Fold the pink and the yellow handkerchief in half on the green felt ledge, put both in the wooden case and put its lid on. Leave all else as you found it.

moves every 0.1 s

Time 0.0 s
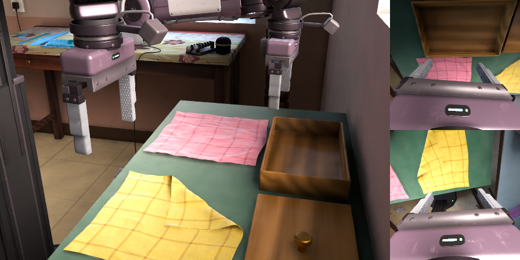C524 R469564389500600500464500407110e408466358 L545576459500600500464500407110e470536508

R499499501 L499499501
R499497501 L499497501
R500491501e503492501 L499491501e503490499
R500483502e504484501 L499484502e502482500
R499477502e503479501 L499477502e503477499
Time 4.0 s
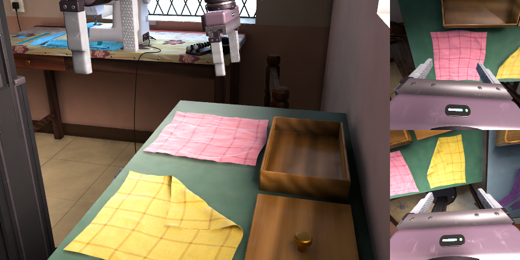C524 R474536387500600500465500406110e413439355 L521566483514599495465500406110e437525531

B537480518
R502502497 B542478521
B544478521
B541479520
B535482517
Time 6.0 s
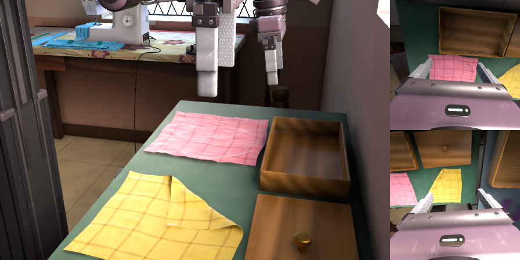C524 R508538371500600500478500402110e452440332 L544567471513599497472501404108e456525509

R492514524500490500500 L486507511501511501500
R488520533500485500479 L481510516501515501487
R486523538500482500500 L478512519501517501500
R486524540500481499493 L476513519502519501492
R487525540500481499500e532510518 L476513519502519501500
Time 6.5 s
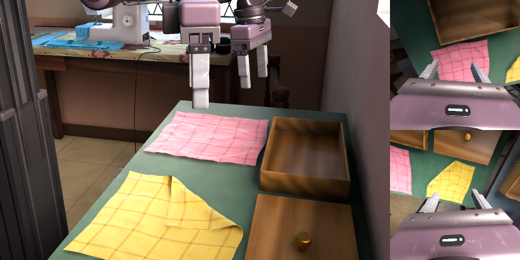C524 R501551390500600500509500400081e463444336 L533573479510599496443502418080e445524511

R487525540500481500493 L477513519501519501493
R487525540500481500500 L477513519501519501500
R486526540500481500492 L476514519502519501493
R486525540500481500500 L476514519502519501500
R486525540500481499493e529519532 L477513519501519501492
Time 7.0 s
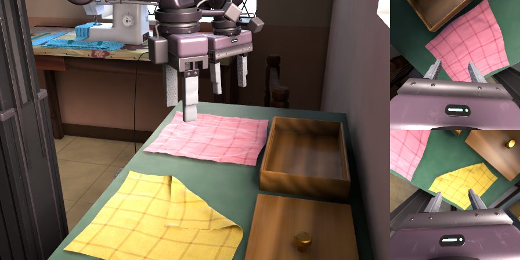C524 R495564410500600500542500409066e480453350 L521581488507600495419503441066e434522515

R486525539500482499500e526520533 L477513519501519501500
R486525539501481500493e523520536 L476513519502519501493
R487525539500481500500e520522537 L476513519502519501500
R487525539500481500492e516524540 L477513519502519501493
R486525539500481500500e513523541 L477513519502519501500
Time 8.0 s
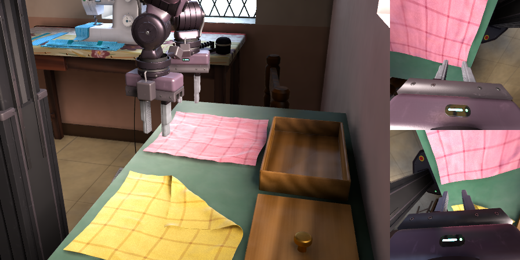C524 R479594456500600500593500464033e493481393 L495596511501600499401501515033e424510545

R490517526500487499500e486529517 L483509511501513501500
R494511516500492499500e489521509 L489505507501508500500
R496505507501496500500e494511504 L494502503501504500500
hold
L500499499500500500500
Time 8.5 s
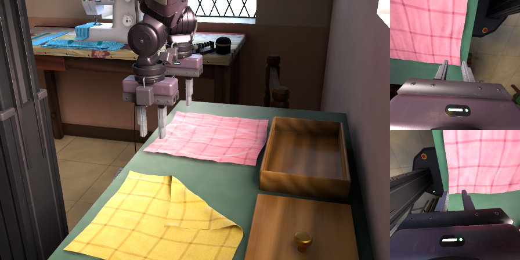C524 R477599462500600500597500474033e489491398 L491599513500600500403500526033e425505552

hold
L499500500
hold
hold
hold
L498499499
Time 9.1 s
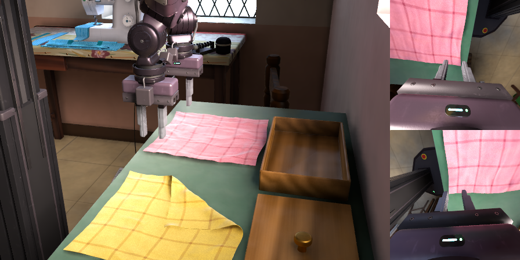C524 R477598462500600501597500474033e489491398 L491599513500600500403500526033e425505552

hold
R498499499 L498499499
L499499499
R499500499
hold
R498504500 L498503500
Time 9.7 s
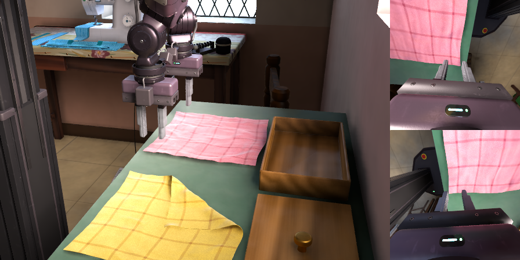C524 R477598462500600501597500474033e489491398 L491599513500600500403500526033e425505552

R497512502 L497511500
R496518504500501500500e488517505 L497518501500501500500
R495521505e485520504 L496521502
R496517503 L497516501
R497508501 L498507500
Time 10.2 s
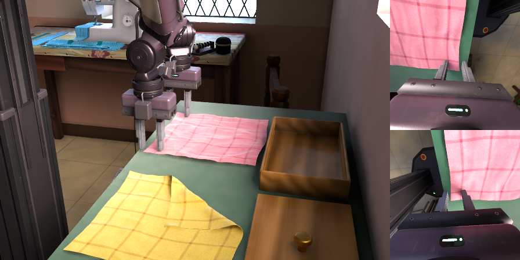C524 R476607464500600500596500473033e484498400 L490607514500600500404500527033e428505554

hold
hold
R501503499500500501489 L501502499500501500489
R503503499500500501478 L503503498500501500478
R505503498 L505503497
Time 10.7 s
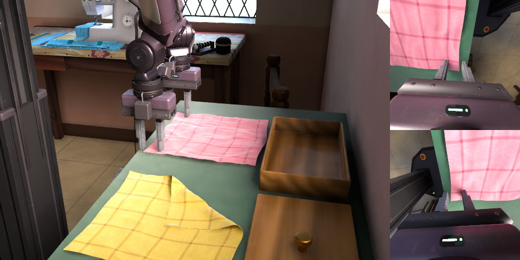C524 R476607464500600499596499474030e484498401 L490607514500600500404500527033e428505555

R506503498501501500470 L507503497500499501467
R502503499 L508503496
R500503499 L503503498
R501503498
L497503500
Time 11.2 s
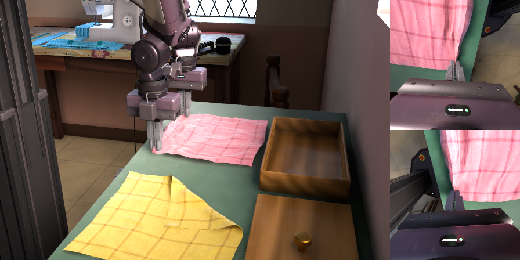C524 R478607463500600500596500473002e484497400 L493607513500600500404500527002e430507553

hold
hold
R501496498 L497495500
R501486498 L497486500
R500474500500499500500 L499473499
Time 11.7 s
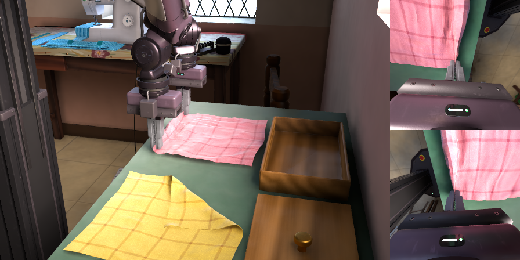C524 R479605463500600500596500473002e485496399 L493605513500600500404500527002e429507553

R499466499e510485494 L497466499500500500500
R498463499e510484494 L497463499
R499465499e509486495 L498464500
R500472499 L499472500500499500500
R500480500 L499481500
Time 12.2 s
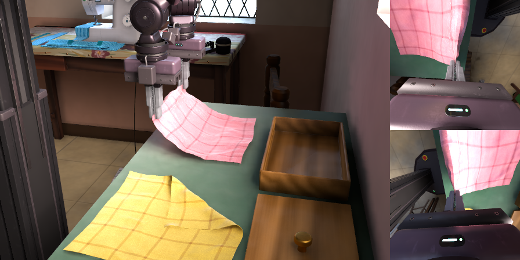C524 R479586463501600500596499474002e490489395 L492586513500600500403500526002e421509544

R499490500 L500490500
R499497500500499500500 L499497500
hold
hold
hold
hold
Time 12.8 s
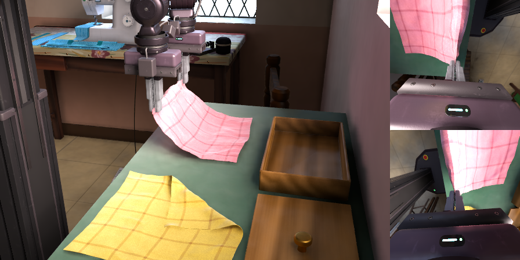C524 R479584463500600500597500474002e490488395 L493584513500600500403500526002e421510541

R507502497 L508502497
R518505494 L519505494
R532509490 L532509490
R542512487500501500500 L542511487501501500500
R545514487 L544513486
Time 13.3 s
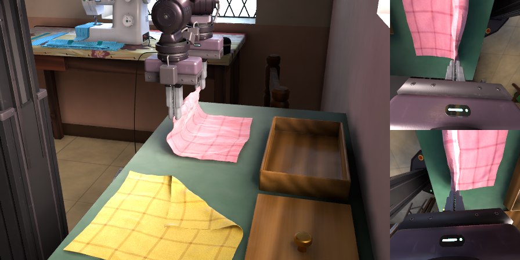C524 R492588460500600500596500474002e491486393 L506587510500600500404500526002e436518536

R541516488e503496502 L541516487e539509494
R534519490e501499507 L534519490
R528522491e499504510 L528522492
R524524492 L525523493499500499500
R523522493 L523522493
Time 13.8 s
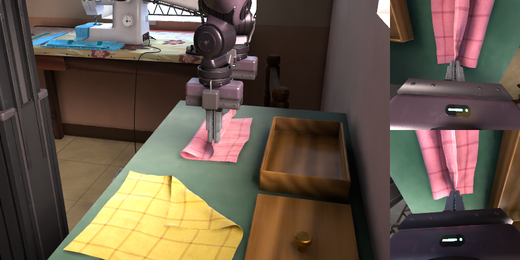C524 R512599454500600500596500473002e491487397 L526599504499600500404499527002e454521536

R518518494 L519517495
R513512495500500500515 L513512496500500499515
R508505496 L508505497
R506500497501500499526 L506500497500500500526
R508499497 L508500496
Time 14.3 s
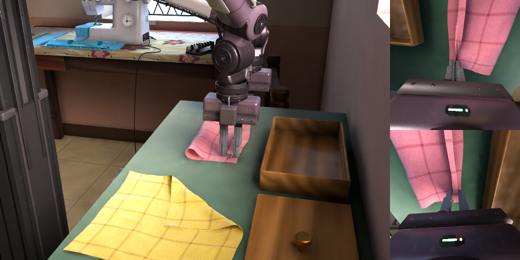C524 R519605452500600500596500474015e490490401 L533605502500600500404500527002e463520536

R511500496500500500500 L511499496
R513498496 L512497496
R511495496 L512495496
R506496497 L506496497
R501498499
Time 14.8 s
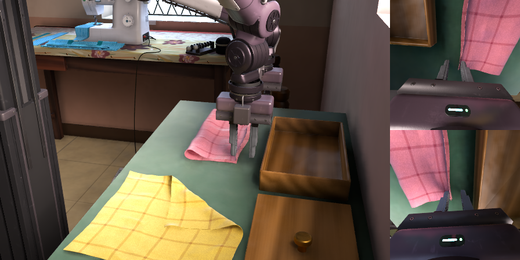C524 R526605451500600500596500474028e490489404 L540604500499600500404500527028e468520533

hold
hold
hold
hold
R498493499 L499493500
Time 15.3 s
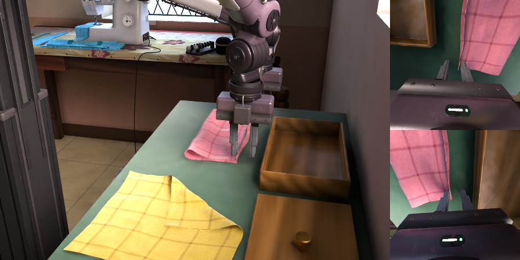C524 R526604451500600500596500474028e490489404 L540604500499600500404500527028e468520533

R497485498 L498485499
R494479494 L494479494
R488477488e506486475 L488477488
R478484479e502488467 L478484479
R469493470500500500503e496493461 L470493471501500500503e479505488
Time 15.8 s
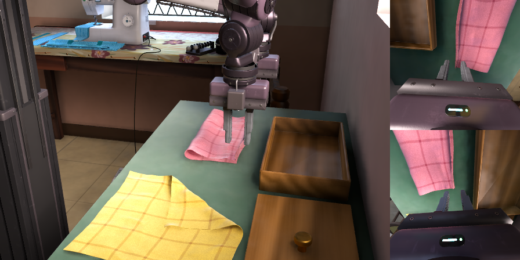C524 R521595445500600500596500474028e492483391 L535595495500600500404500527028e462522528

R464499465e492496458 L465498466
R462501463 L462501464
R461502463 L462502463
R462502464 L463502464
R462503464e482494465 L462503464
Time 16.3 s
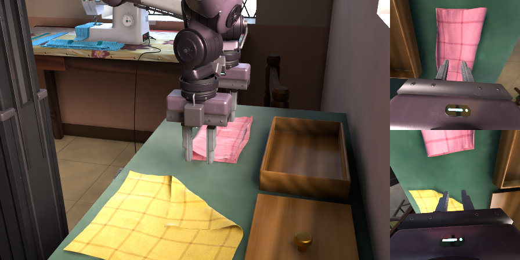C524 R501595425500600500596500473031e485481367 L515595475500600501404500527031e452523527

R462503464e480493467 L462503464
R462503464 L462502463
R462503464e467499464 L462502463
R462502464500501500500e458502462 L462503464
R461502463500501500503e453500464 L462503464499501500503
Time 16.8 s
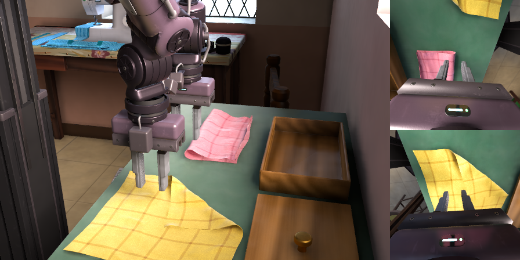C524 R480597405500600500596500473031e468479347 L494597455500600501404499527031e453523528

R462502464e450497468 L463502464
R463502465e448494473 L463502464
R464502466e452490478 L464502466
R466502469e457489483 L467502469500500500503
R475502477e466492489 L476501477
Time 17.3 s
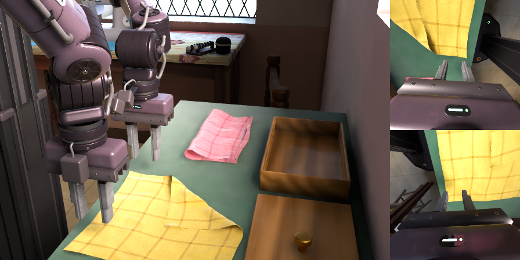C524 R460599385500600500596500473034e441475332 L474599435500600501404500527034e458524519

R484501486e479494494 L484500486499500500500
R493499494e492496498 L492500495
R498499500e498499500
L500499501
hold
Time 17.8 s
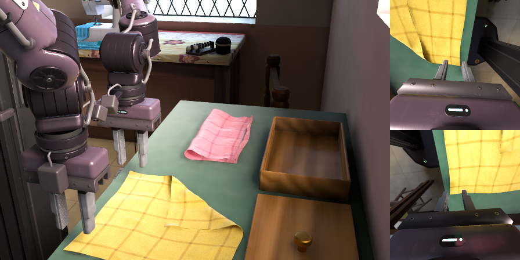C524 R456599381500600500596500473034e435473331 L470599431500600500404500527034e459524517

hold
hold
L499500502
R500499502
R500499503
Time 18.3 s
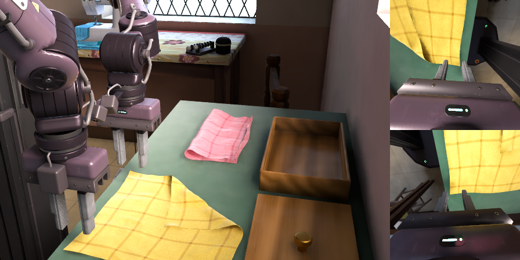C524 R455599381500600500596500473034e435473331 L470599431500600500404500527034e459524517

hold
hold
hold
R498508501 L498507502
R497516502 L498516503
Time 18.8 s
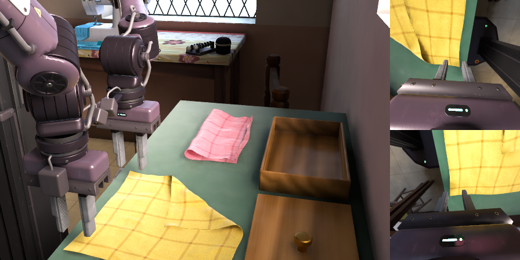C524 R455602381500600500596500473034e436474331 L469601431500600500404500527034e459524517

R496518503 L498519503
R497517503 L498517502
R498511502 L498511502
R499505501500500500488 L499505501500500500488
R501504500 L501503501
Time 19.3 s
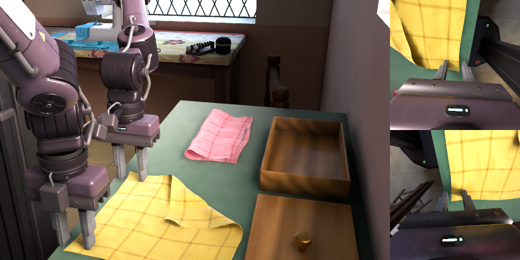C524 R454607382501600500596499473034e439479334 L469607432500600500404500527034e462524516

R503503499500500500477 L503503500500501500477
R505503499 L505503499
R501503500501500502490 L505503499500500501473
R500503500501500502494 L501503501
R501503500500500501495 L500503502
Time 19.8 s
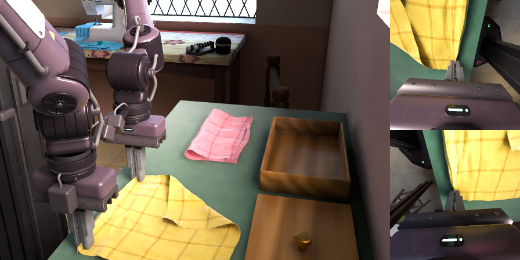C524 R458607381501600500596499472002e439479334 L472607431500600500404500527002e463524515

R500503500 L501503502
hold
hold
R500498500 L501498501
R503492499500500499500 L503491501
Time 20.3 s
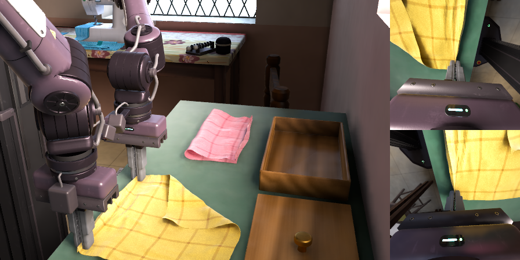C524 R458607381500600500596500472002e440479334 L472606430500600500404500528002e462524514

R509480498500500497500 L508480499498500498500
R514469498499500495500 L514470498497499495500
R521462496497499492500 L522463496495498492500
R528458494497499490500 L528459494492498491500
R532457493497500488500e485477494 L530458493492498490500
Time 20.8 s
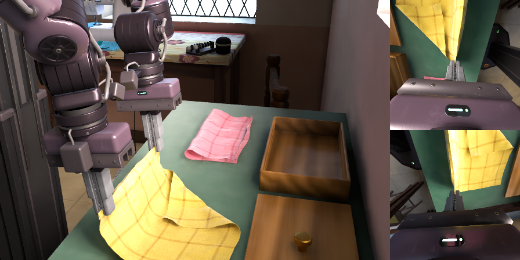C524 R470587378515599497595485473002e432469329 L484588428512599490404514524002e465523520

R533458492496500488500 L532458493492498489500
R533458491496499488500 L532457493491498489500
R532457492496499487500 L531457492491498489500
R532456493496500487500 L530457493492497488500
R532456492496500487500 L531456493491497488500
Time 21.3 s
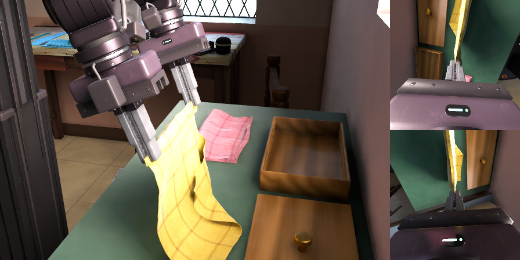C524 R487566373536593491590463476002e421458327 L500566423532592477408536517002e478519525

R532457492496499488500 L531457493491498489500
R530459493497499488500 L529459494492498490500
R520469495498500491500 L519469497494499493500
R506482499 L506482500496499496500
R487501504500500502500 L487501505499500502500
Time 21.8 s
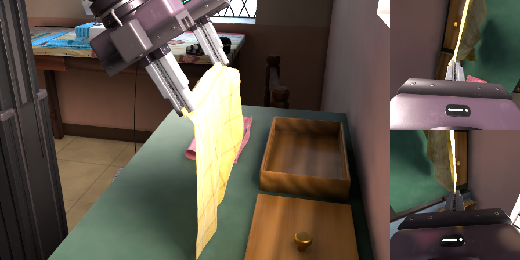C524 R499548370551585488583448478002e414454328 L512548420545583467414550508002e489514527

R472518508501500507500 L472517509503502507500
R463527510502500511500 L463527511505503510500
R460531511503500513500 L461531512506503511500
R461532511504500514500 L461532511506503512500
R461532511504500514500 L462532511507502513500
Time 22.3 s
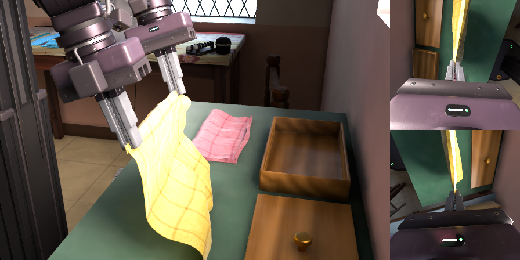C524 R478564376530595493592469476002e416456327 L491564426525593474406530518002e473520529

R461532511504500514500 L461533512507502514500
R461531511503500515500e521511499 L461532512507503514500
R462530511503500514500e524511500 L462530511507503513500
R466527510503500513500e519513501 L465527510506502512500
R474520507503500510500e514511503 L474520508505502509500
